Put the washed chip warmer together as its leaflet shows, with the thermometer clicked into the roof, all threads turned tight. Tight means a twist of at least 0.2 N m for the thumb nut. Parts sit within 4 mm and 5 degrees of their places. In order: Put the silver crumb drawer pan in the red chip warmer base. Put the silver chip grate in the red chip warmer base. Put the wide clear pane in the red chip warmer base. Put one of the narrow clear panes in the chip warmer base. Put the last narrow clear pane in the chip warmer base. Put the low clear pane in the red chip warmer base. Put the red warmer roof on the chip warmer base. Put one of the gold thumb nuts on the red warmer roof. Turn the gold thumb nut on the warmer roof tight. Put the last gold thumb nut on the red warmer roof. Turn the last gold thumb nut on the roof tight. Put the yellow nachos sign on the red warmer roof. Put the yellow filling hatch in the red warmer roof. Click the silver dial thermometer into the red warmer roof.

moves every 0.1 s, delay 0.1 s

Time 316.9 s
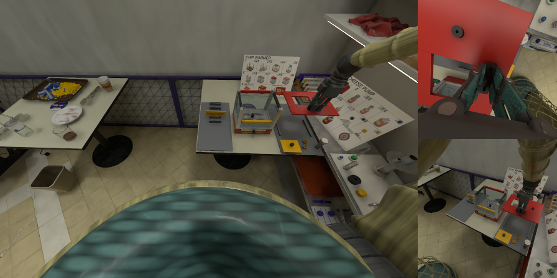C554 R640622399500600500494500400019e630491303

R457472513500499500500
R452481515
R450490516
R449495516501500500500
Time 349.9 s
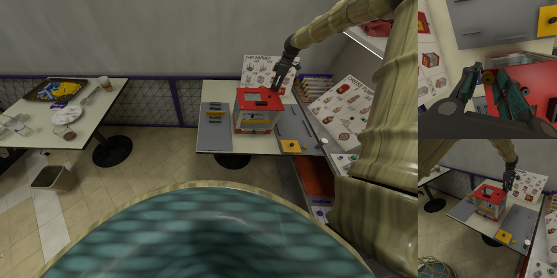C554 R602626444500600500483500401034e598507341

R500499500501445500500
R499499500500445500500
R499500500500445500500
R500500500501445500500
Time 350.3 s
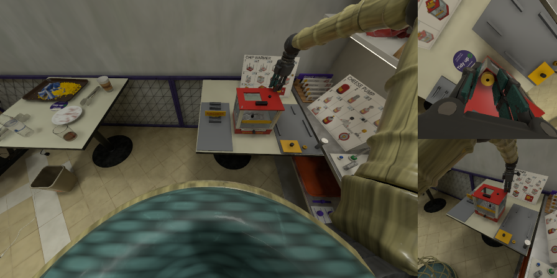C554 R602626445500600500561500421034e609512338

R500499500501445500500
R500499499500452500482
R499500500500490500500
R499500500500532500500
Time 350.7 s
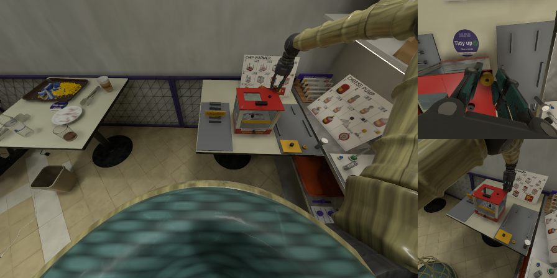C554 R602626444500600500589500455021e615516337

R499500500500552500500
R499500500500556500500
R499500500499557500494
R499500500499556500500
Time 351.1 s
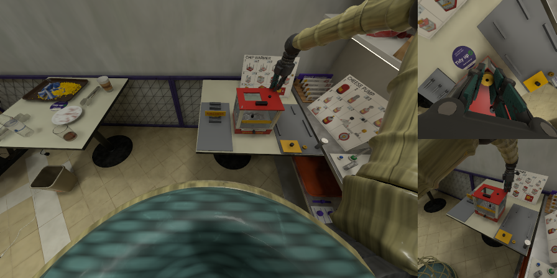C554 R602626445499600501520501402021e606510339

R499500500499555500500
R499500500499555500500
R499500500499555500500
R499500500499555499500
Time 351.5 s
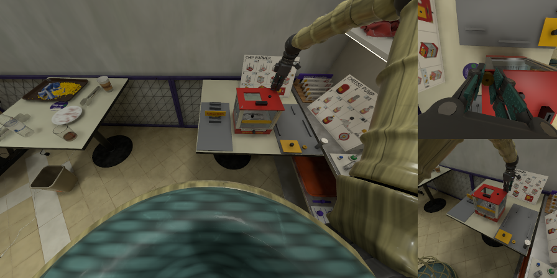C554 R602626445499600501450501413021e595505342

R499500500499555499500
R499501500499556500500
R499501500499556500500
R499501500499555500500
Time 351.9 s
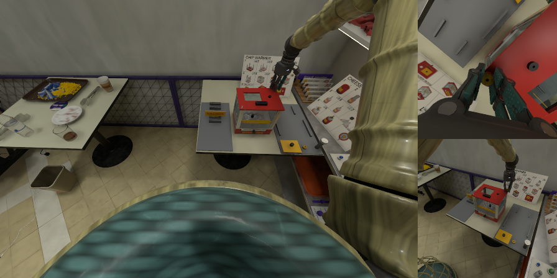C554 R602626445500600501401500488021e582503345

R499501500499555500500
R500501500499555500500
R500501500499555500500
R500501500499555500500
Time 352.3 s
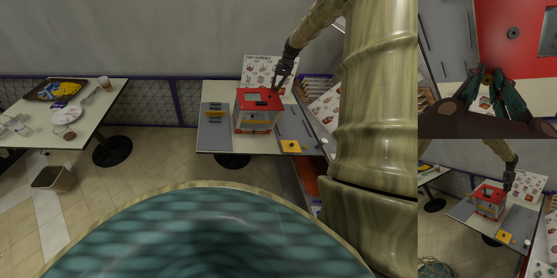C554 R602626444500600501417499556021e569503348

R500501500499556500500
R500501500499555500500
R500501500499555500500
R500501500499555500500
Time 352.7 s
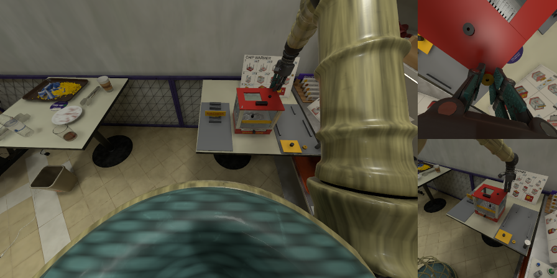C554 R602626445499600501496499600021e557507351

R500501499499556500500
R500501499499552500500
R500501500499532500500
hold
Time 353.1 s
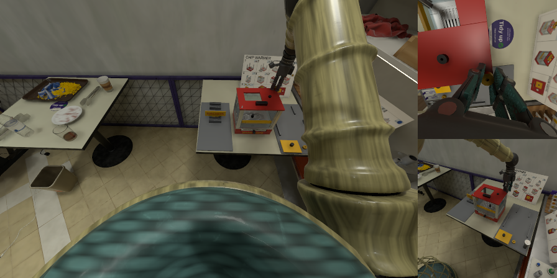C554 R602626445499600501552499585021e548510354

hold
hold
R500501499500477499514
R500501499500454499500
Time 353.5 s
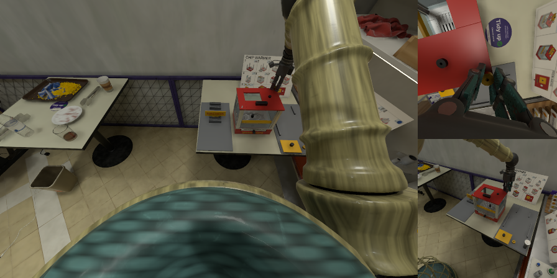C554 R602626444500600501542499591021e549510353

R500501500500445500500e524492495
R500499500500444500500
R499499500500444500500
R499499500500445500500
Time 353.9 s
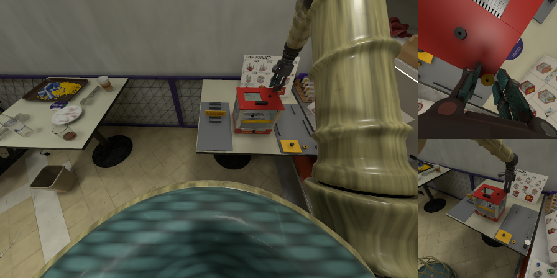C554 R602626444500600501462499592035e560506350

R500500500500445500500
R500500500500445500500
R500499500501445500500
R499499500501445500500
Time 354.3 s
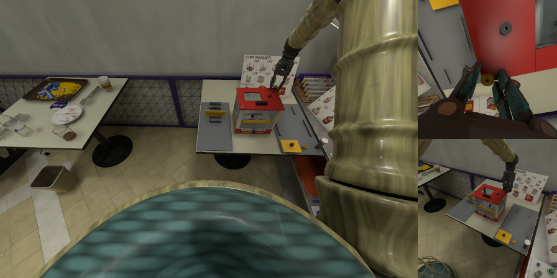C554 R602626444500600501403500525035e573503347

R499499499500445500500
R499499500500445500500
R500500500500445500500
R500500500501444500500
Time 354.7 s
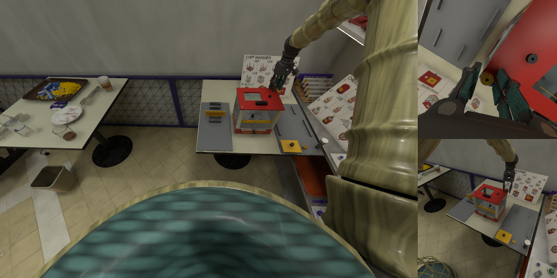C554 R602626444500600500411500455035e586504344

R500499500501444500500
R499499499500445500500
R499500499500445500500
R500500500500445500500
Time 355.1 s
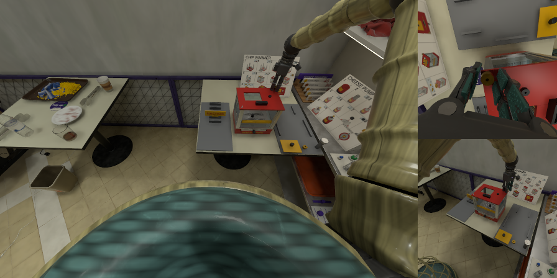C554 R602626444500600501484501401035e598507341

R500499500500445500500
R500499500500445500500
R499499500501445500500
R499499500501445501500
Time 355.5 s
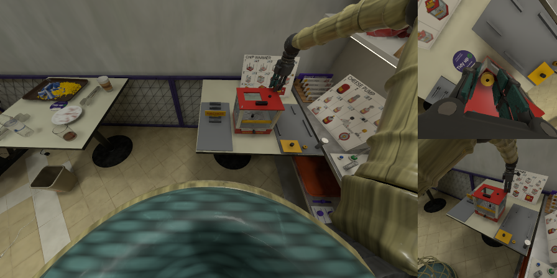C554 R602626444500600501561500421035e609512338

R499500500500445500500
R500500500500452500482
R499500500500491500500
R500500499500532500500
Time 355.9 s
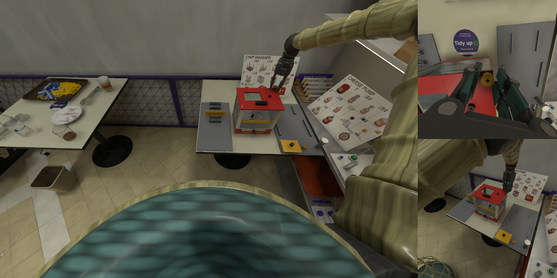C554 R602626444500600500586500448021e615516337

R499499500500552500500
R499499500500556500500
R499499500500556500494
R499500500499556500500
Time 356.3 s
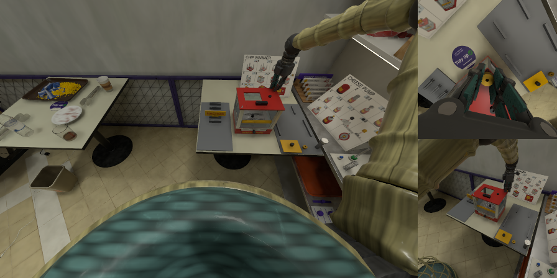C554 R602626444499600501530501405020e606510339

R499500500499556500500
R499500500499555500500
R499500500499555500500
R499500500499555499500
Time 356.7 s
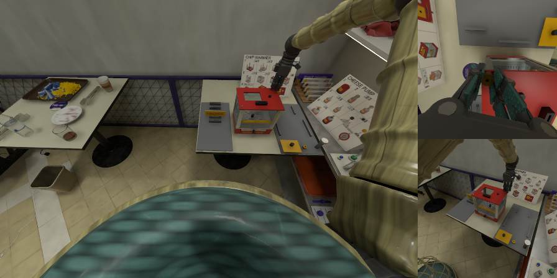C554 R602626445499600501441501419020e595505342

R499500500499555499500
R499500500499555500500
R499500500499555500500
R499500500499555500500
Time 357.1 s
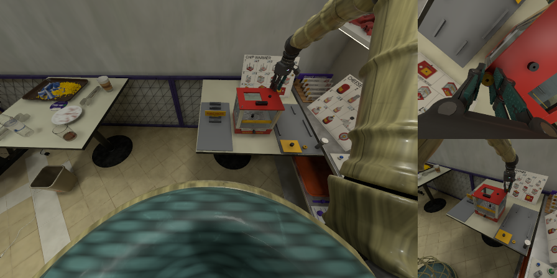C554 R602626444500600501401500488020e582503345

R499500500499556500500
R499500500499556500500
R500500500499555500500
R500501500499555500500
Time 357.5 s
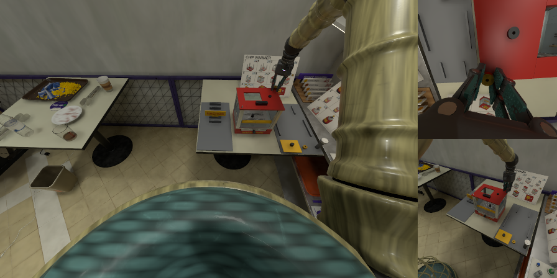C554 R602626444500600501418499557020e569504348

R500501500499555500500
R500501500499555500500
R500501500499555500500
R500501500499556500500
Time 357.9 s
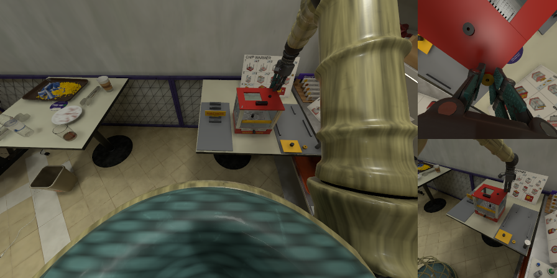C554 R602626445499600501486499599020e557506351

R500501500499556500500
R500501499499551499500
R500501499499532499500
R500501500499512500500
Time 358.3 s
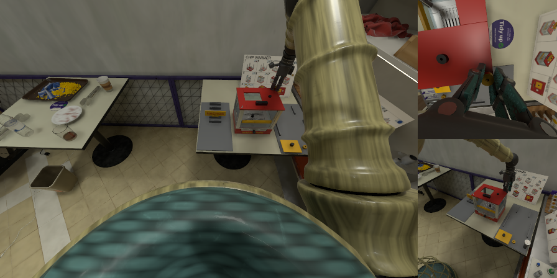C554 R602626444500600501552499586020e547510353

hold
hold
R500501499500477500514
R500501499500454500500
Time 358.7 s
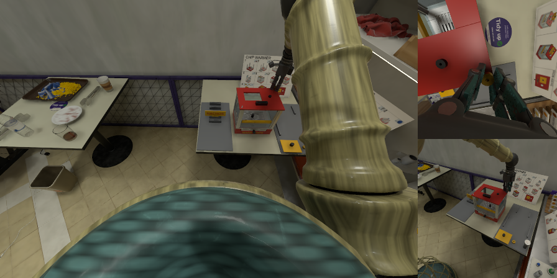C554 R602626444500600501533499594024e549510353

R500501499500444500500
R500500500500444500500e525491494
R500500500500444500500
R500500501500445500500
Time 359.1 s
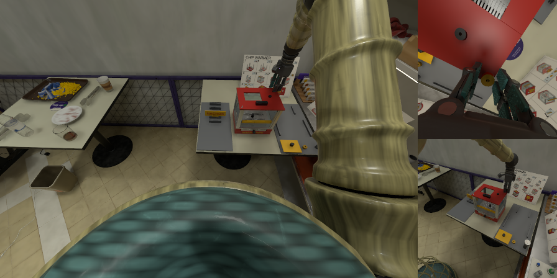C554 R602626444500600500462500592034e560506351

R500499500501445500500
R500500500501445500500
R499499500500445500500
R499499501500445500500
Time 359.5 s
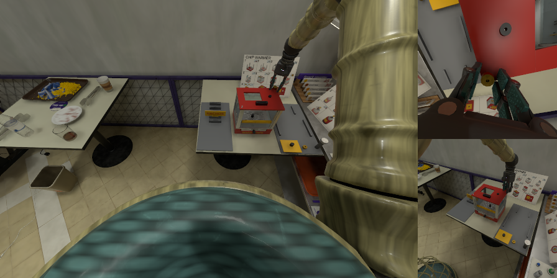C554 R602626444500600500406500535034e573504347

R500500500501445500500
R500500499501445501500
R500499499500445500500
R500499500500445500500
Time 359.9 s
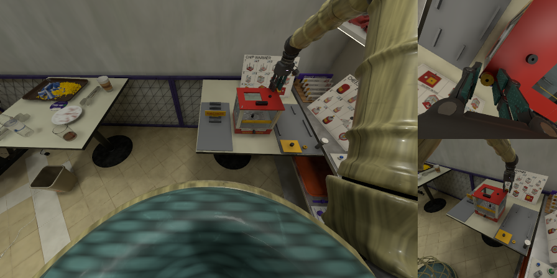C554 R602626444500600500411500455034e586504344

R499500501500444500500
R499500500501445500500
R499499499501445500500
R499499499500445500500
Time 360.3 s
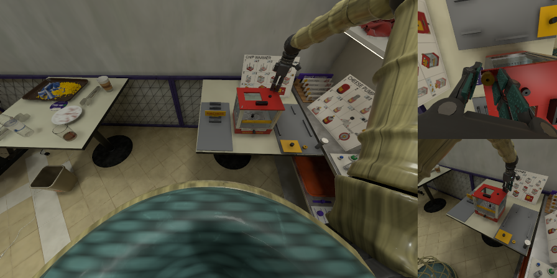C554 R602626444500600501484501401034e598507341

R500500500500445500500
R500500501500445500500
R500499500501445500500
R499499499501445500500
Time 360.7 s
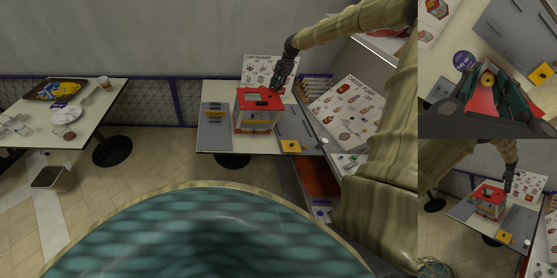C554 R602626444500600501561500421034e609512338

R499499499500445500500
R499500500500453500482
R500500501500491500500
R500500500500532501500
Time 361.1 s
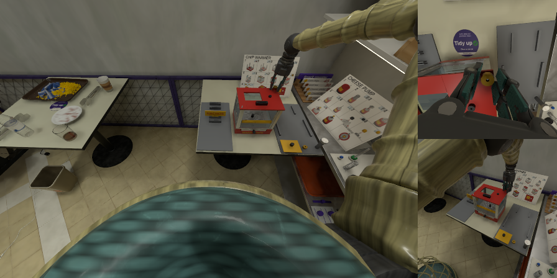C554 R602627444500600500589500455021e615516337

R499499500500552500500
R499499500500556500500
R499499500499556500494
R499499500499555500500
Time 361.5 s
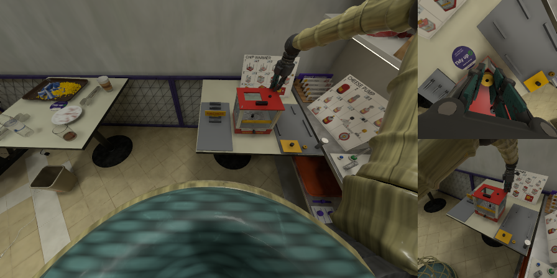C554 R602627445499600501530501405021e606510339

R499499500499555500500
R499499500499556500500
R499500500499556499500
R499500500499555499500
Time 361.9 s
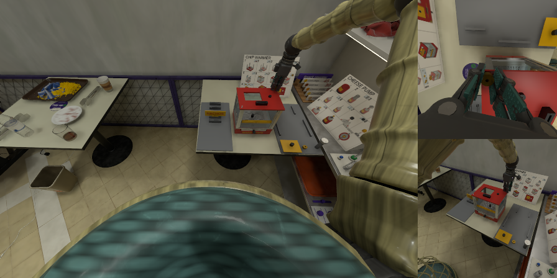C554 R602627444499600501442500419020e595506342

R499500500499555500500
R499500500499556500500
R499500500499555500500
R499500500499555500500
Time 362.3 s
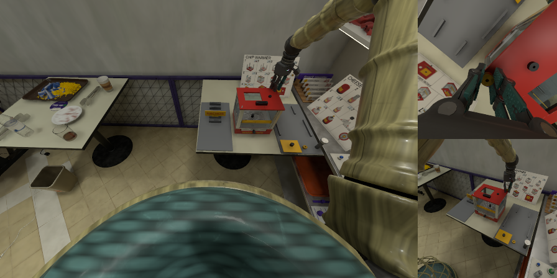C554 R602627444499600501401499488020e582503345

R499500500499555500500
R499500500499555500500
R500500500499555500500
R500500500499555500500
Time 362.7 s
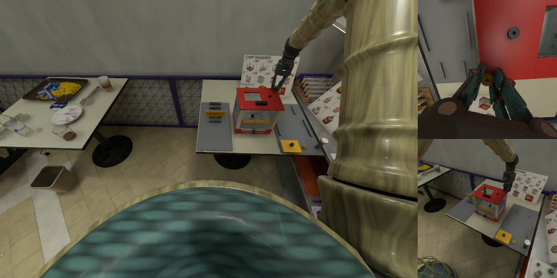C554 R602626444499600501418499557020e569504348

R500500500499555500500
R500500500499556499500
R500500500499555499500
R500500500499555499500
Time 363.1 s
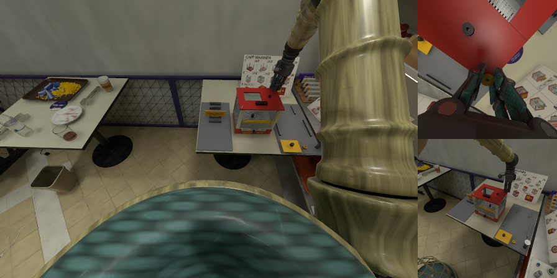C554 R602626444499600501496499600020e557507351

R500501500499556500500
R500501499499552500500
R500501499499532499500
hold
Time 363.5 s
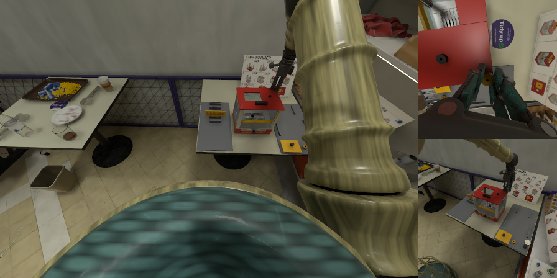C554 R602626444500600501551500586020e548511354

R500500500500497500500
hold
hold
hold
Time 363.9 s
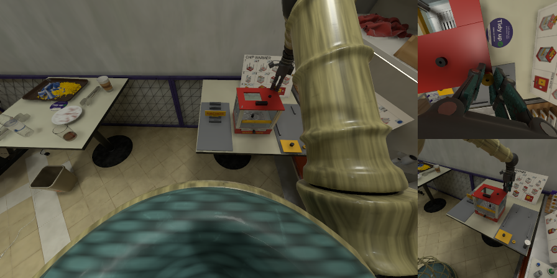C554 R602626445500600501550500587020e548511354

hold
R500500500500510500490
R500500500500520500500
R500500500500516500500
R500500500500507500500
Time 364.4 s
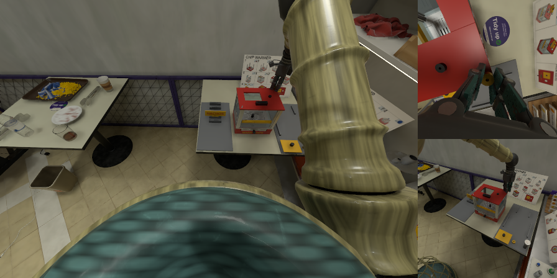C554 R602626444500600501564500577020e546512354

hold
hold
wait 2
R500500500500501500516
hold
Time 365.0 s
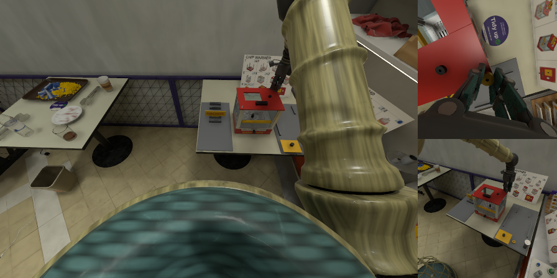C554 R602626445500600501565500576020e546512354

hold
hold
hold
hold
R499485499
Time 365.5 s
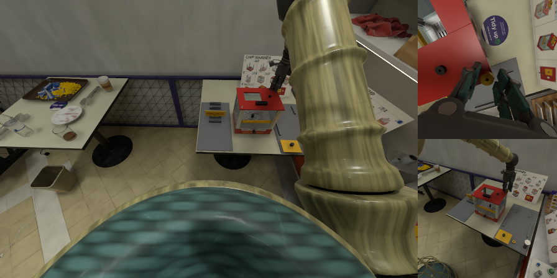C554 R602626445500600501566500575036e546512354

R501473497
R510473484500496500500
R520485470500492500500
R527499462500490500500
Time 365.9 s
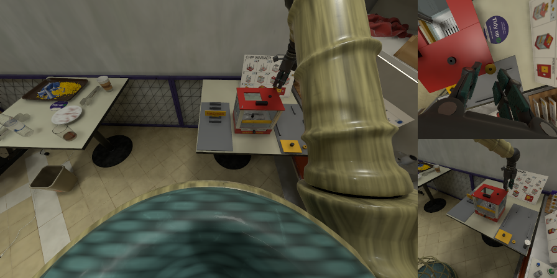C554 R606617438500600501561499579036e548503349

R529510459500490500500
R528516458500490500500
R527517459500489500500e522487491
R527519459499489500500
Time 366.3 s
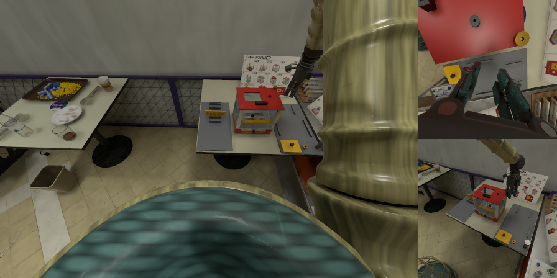C554 R620624418499600501546499589036e556495344

R527520460499490500500
R527522461499490500500
R527523461500490500500
R526523461500490499500
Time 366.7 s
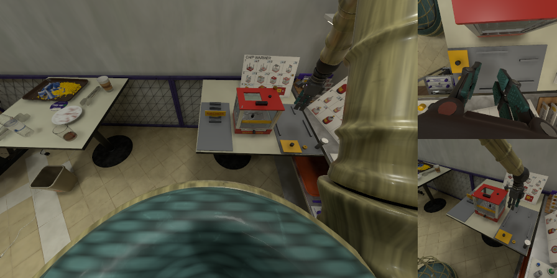C554 R630633403499600501534500594036e570492340

R526524461500490499500
R525526462499491500500
R525528463499491500500
R525529464500491500500
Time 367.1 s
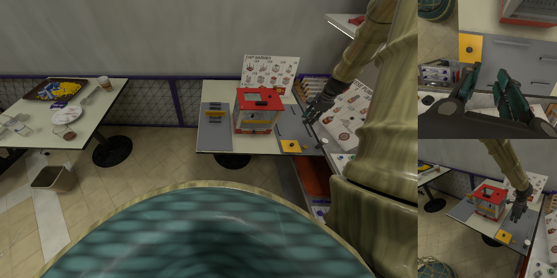C554 R641645386499600500520500598036e585493336

R524530465500491500500
R521533468500492499500
R517535473500493499500
R511533483
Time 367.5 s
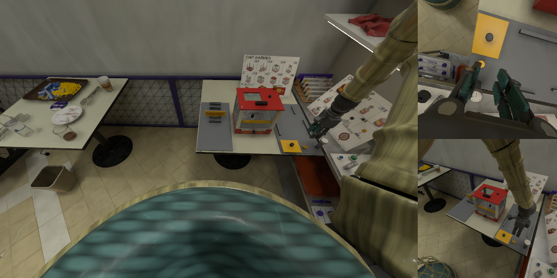C554 R650659372499600500508500600036e602498333

R506527492500498500500
R501515497
hold
hold
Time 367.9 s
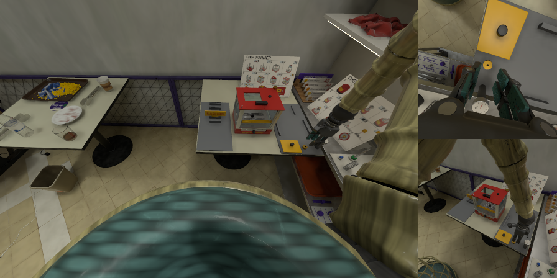C554 R651667370499600500506500600036e607503334

hold
hold
hold
R500513500
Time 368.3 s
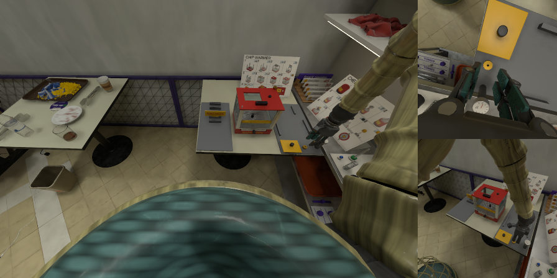C554 R652667370499600500506500600036e607503334

R499526499500500499500
R499532499
R499528501
R500520500
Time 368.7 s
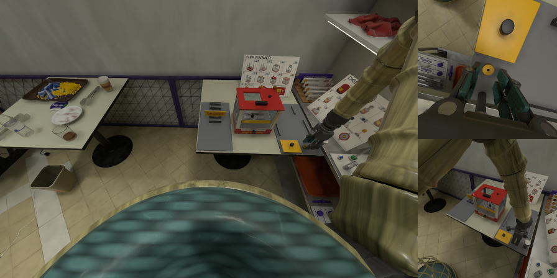C554 R651680370500600500506500600036e610512338

R499512499
R499505499
hold
hold
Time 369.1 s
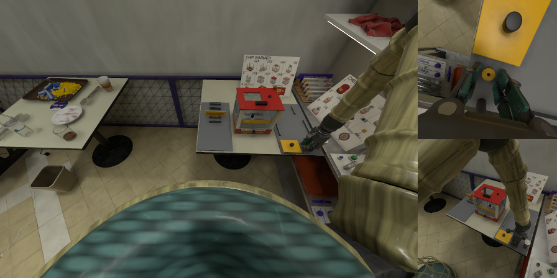C554 R652682370500600500506500600036e612515339

R499499500500500500464
hold
hold
hold
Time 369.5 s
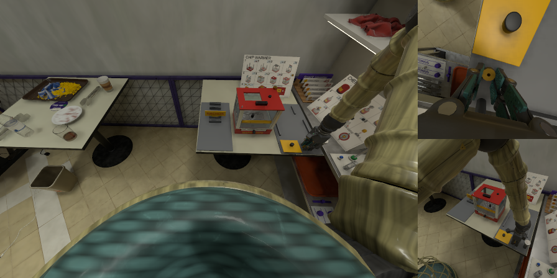C554 R651682370500600500506500600023e611515339

hold
hold
R499485500
R498470500
R493456502500498500500
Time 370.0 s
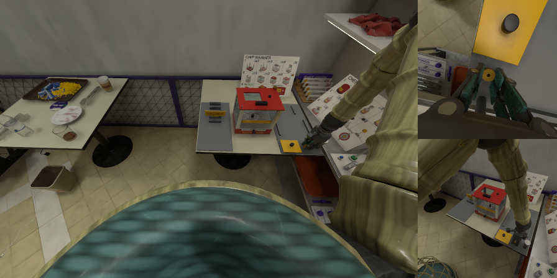C554 R651676370500600500506500600023e609510337

R489450503500496500500
R483448506499494500500
R478450508499492500500
R473454509499490500500
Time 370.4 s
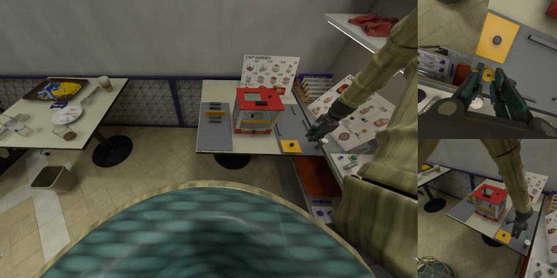C554 R645655372500600500497500600023e598494331

R469457511500488500500
R465461513500487500500
R462464514500486500500
R459468515499484500500
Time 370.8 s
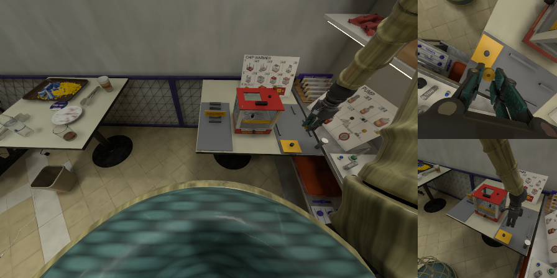C554 R630638378501600500478500598023e584481326

R457470516499483501500
R456473516500483501500
R454476516500483501500
R453478517500483500500
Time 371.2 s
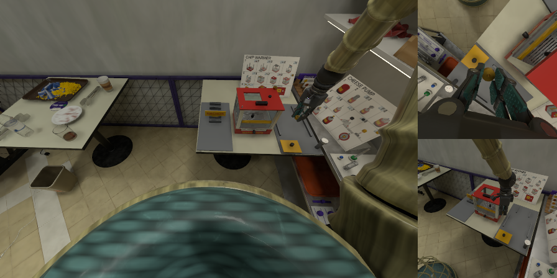C554 R609625386500600500451500587023e571474322

R452480518500483500500
R452483518500482500500
R452485517500481501500
R452487518500481501500
